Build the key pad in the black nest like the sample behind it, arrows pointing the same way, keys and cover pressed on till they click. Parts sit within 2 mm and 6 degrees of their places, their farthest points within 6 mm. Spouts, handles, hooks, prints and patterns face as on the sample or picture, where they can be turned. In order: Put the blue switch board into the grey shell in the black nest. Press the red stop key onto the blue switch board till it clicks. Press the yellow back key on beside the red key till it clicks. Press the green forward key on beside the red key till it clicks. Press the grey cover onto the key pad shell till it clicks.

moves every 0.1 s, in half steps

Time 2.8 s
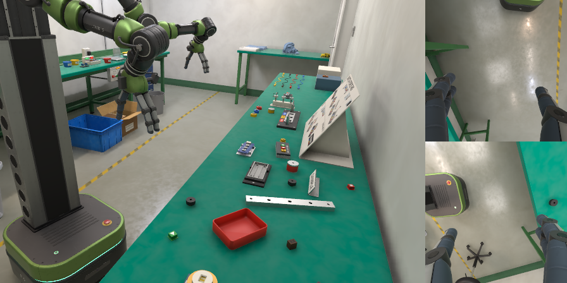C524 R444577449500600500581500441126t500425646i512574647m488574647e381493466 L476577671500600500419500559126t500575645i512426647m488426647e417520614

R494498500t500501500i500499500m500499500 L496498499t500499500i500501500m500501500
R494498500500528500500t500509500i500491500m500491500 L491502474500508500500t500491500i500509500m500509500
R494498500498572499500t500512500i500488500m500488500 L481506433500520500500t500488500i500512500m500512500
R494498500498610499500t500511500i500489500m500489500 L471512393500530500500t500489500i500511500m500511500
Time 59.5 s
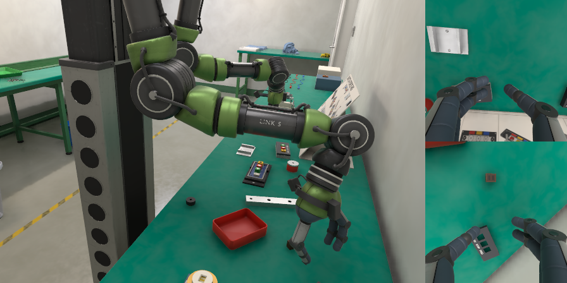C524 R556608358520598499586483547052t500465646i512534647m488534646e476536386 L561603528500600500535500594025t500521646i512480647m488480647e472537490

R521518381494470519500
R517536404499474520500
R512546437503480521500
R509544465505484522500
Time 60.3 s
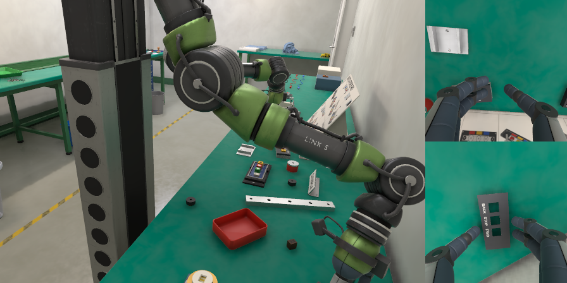C524 R559616339502600502577497563052t500465646i512534647m488534646e496528376 L561603528500600500535500594025t500521646i512480647m488480647e472537489

hold
hold
hold
R497504503t500505500i500496500m500496501
R499510504i500495500
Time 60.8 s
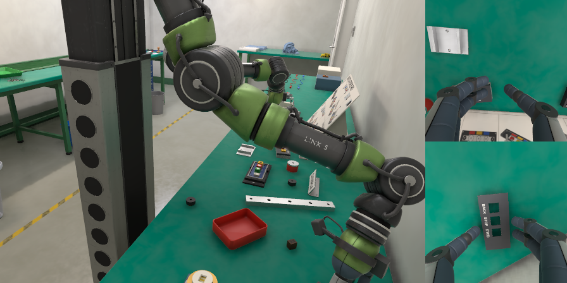C524 R559617339502600502577497563050t500466646i512533647m488533646e496528376 L561603528500600500535500594025t500521646i512480647m488480647e472537489

R498512506t500505500i500495500m500495500
R497510503t500506500i500495500m500494500
Rt500506500i500495500m500494500
Rt500506500i500495500m500495500
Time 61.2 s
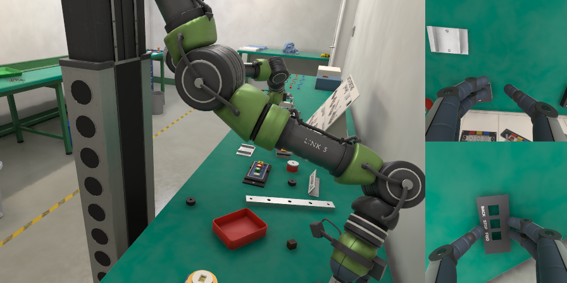C524 R559618339502600502577497563038t500472646i512527647m488527647e497528376 L561603528500600500535500594025t500521646i512480647m488480647e472537489

Rt500506500i500495500m500494500
Rt500507500i500494500m500494500
Rt500507499i500499499m500494499
Rt500507499i500499499m500499499
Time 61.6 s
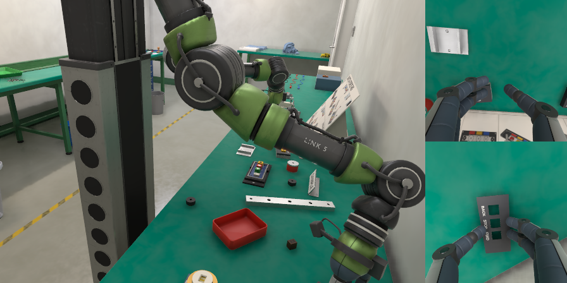C524 R559618339502600502577497563032t500476646i512525647m488524648e497528376 L561603528500600500535500594025t500521646i512480647m488480647e472537489

Rt500502499i500498499m500498499
Rt500508498i500493499m500493498
Rt500513496i500489498m500488497
R499502502t500517494i500485496m500485496
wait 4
R497490500497500492500
R497474503495502485500
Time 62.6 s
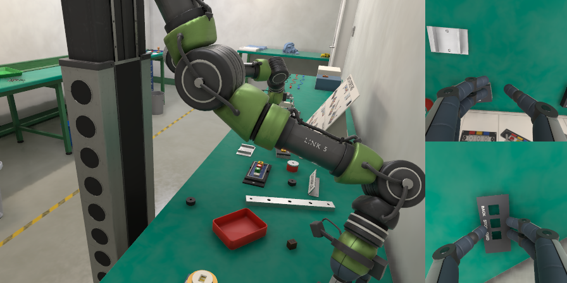C524 R559618339502600502577497563032t500476646i512525647m488525647e496528376 L561603528500600500535500594025t500521646i512480647m488480647e472537489

R494446516493510478500
R490424536495518475500
R483430575498526475500
R477450609501530477500
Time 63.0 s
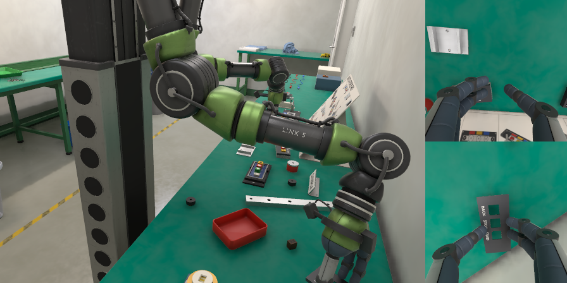C524 R559610343514599498580490559032t500476646i512525647m488525647e483534381 L561603528500600500535500594025t500521646i512480647m488480647e472537489

R475476634505532478500
R475490645509532481500
R474498647513532482500
R474498649516530485500
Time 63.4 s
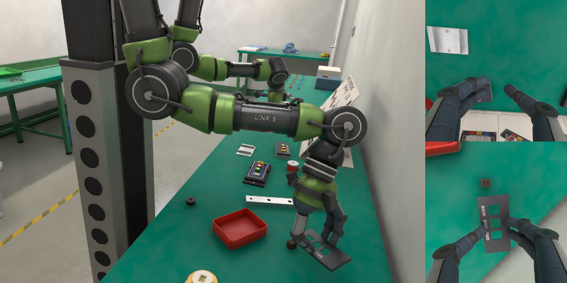C524 R555605367527596497588477541032t500476646i512525647m488525647e471537388 L561603528500600500535500594025t500521646i512480647m488480647e472537490

R473500648519530487500
R473500648521530491500
R476500648521530494500
R476500648521530497500
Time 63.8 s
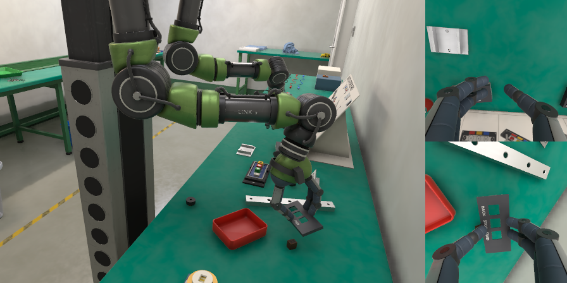C524 R551605391532595501592468523031t500476646i512525647m488525647e463538391 L561603528500600500535500594025t500521646i512480647m488480647e472537490

R476500648523530501500
R476500648523530504500
R476500651522530508500
R476500651519530511500
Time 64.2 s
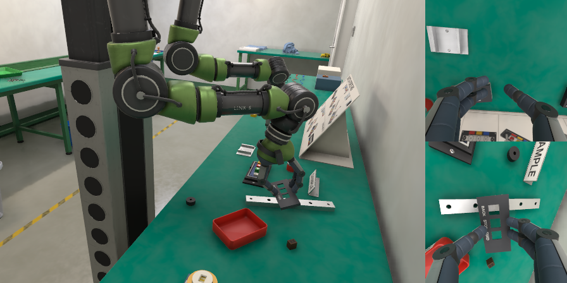C524 R547605415532595506595468503031t500476646i512525647m488525647e463538392 L561603528500600500535500594025t500521646i512480647m488480647e472537490

R477500649517530514500
R477500649515530516500
R479500651513530519500
R478500648510530522500
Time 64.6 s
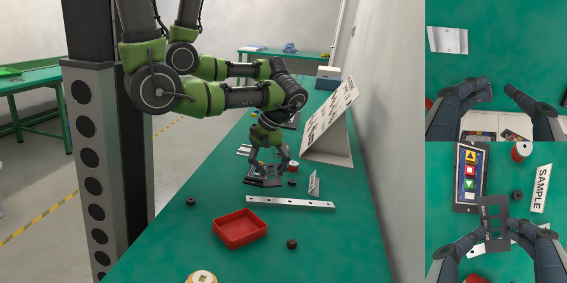C524 R544605439525596508596476485031t500476646i512525647m488525647e468538396 L561603528500600500535500594025t500521646i512480647m488480647e472537490

R480506633501530527500
R484516613495526530500
R490528582490522531500
R494534550488516529500
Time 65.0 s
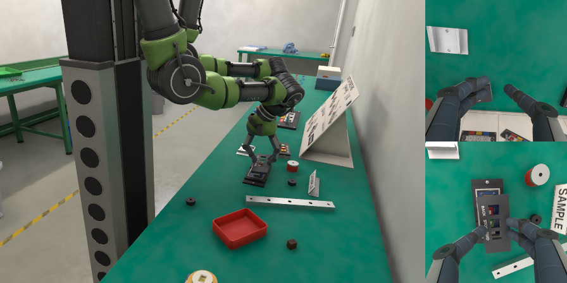C524 R541608459511599504595490470031t500476646i512525647m488525647e480534406 L561603528500600500535500594025t500521646i512480647m488480647e472537490

R496526523
hold
hold
hold
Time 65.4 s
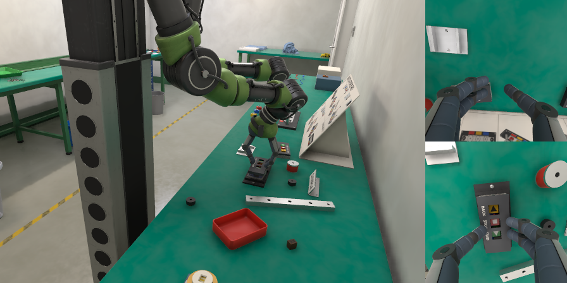C524 R540611462503600499594497466031t500476646i512525647m488525647e486531410 L561603528500600500535500594025t500521646i512480647m488480647e472537489

R497498500500500500500
hold
hold
R500504500
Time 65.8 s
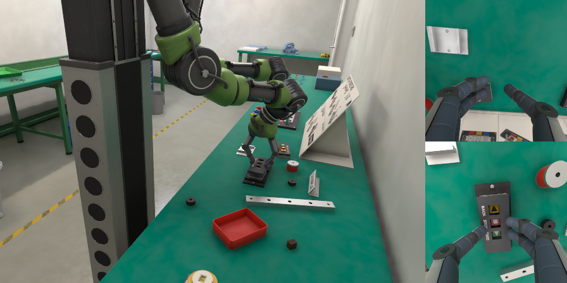C524 R540611462503600499594497466031t500476646i512525647m488525647e486531411 L561603528500600500535500594025t500521646i512480647m488480647e472537490

R499510502
R497514500
R497514500
R498514499
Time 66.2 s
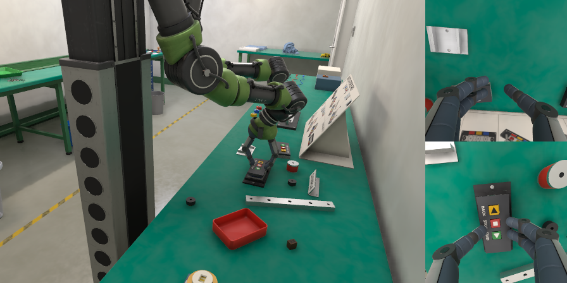C524 R540613462503600499594497466031t500476646i512525647m488525647e487531411 L561603528500600500535500594025t500521646i512480647m488480647e472537490

R498514499
R498516499
R497518500
R497518500
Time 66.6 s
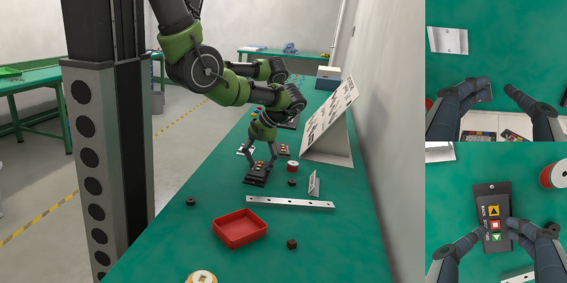C524 R540614462503600499594497466032t500476646i512525647m488525647e487530412 L561603528500600500535500594025t500521646i512480647m488480647e472537490

R497518500
hold
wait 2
R497510500499500502500t500514495i500488496m500488496
R497502500t500502499i500499499m500499499
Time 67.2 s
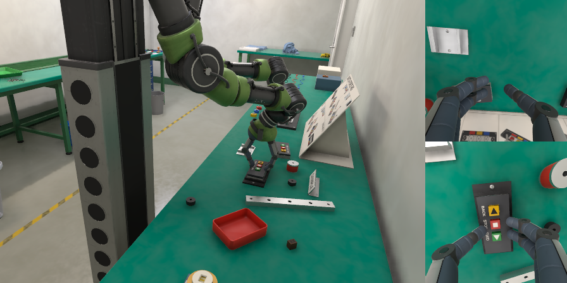C524 R540614462503600499594497466032t500476645i512525647m488525647e488530412 L561603528500600500535500594025t500521646i512480647m488480647e472537490

R497500500t500487501i500511500m500511500
R497494500t500482501i500516500m500516500
R495476503t500479501i500518500m500517500
R488456511i500509500m500509500
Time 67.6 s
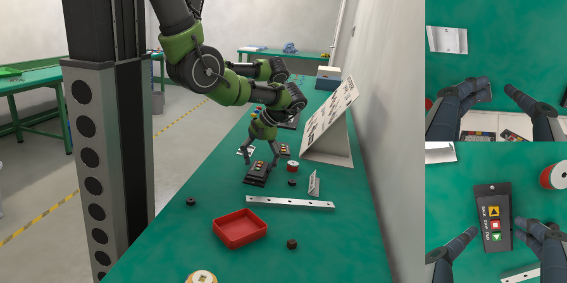C524 R540614462502600498594498466060t500461646i512538647m488538647e487531412 L561603528500600500535500594025t500521646i512480647m488480647e472537490

R475432532t500496500
R463422552
R458424561t500502500
R462434557i500499500
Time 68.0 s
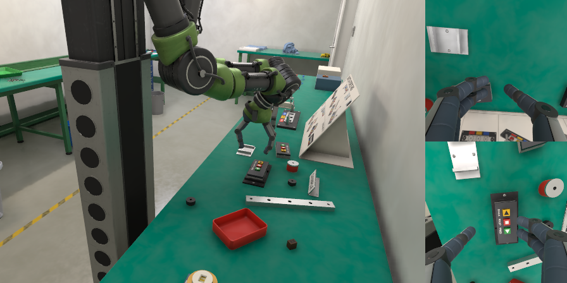C524 R536602469502600499594497466067t500457646i512542647m488541647e483532412 L561603528500600500535500594025t500521646i512480647m488480647e472537490

R473458537
R484478518
hold
hold
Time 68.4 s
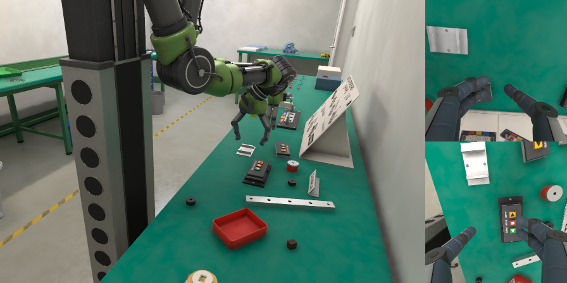C524 R533597474502600498594497466066t500458646i512541647m488541647e482532414 L561603528500600500535500594025t500521646i512480647m488480647e472537490

hold
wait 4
R497498497
hold
hold
